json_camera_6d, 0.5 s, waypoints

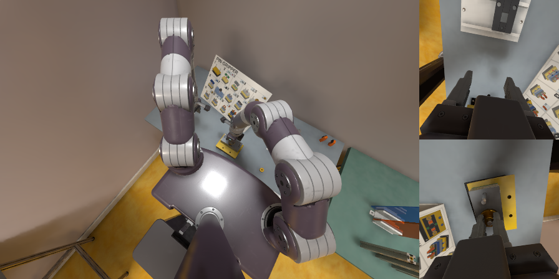R 132 6 878, 0 39 92, -57 76 -31, 18. L -90 -142 893, 0 37 93, 58 -75 30, 65. Base. Camera 919, 0 -38 -92
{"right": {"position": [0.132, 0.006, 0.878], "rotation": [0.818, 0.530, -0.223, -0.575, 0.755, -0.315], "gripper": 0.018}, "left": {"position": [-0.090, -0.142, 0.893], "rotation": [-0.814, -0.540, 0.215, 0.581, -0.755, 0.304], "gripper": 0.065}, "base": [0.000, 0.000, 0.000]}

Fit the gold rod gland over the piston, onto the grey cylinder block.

{"right": {"position": [0.131, 0.009, 0.883], "rotation": [0.818, 0.531, -0.221, -0.575, 0.756, -0.312], "gripper": 0.000}, "left": {"position": [-0.090, -0.142, 0.893], "rotation": [-0.814, -0.540, 0.215, 0.581, -0.755, 0.304], "gripper": 0.065}, "base": [0.000, 0.000, 0.000]}
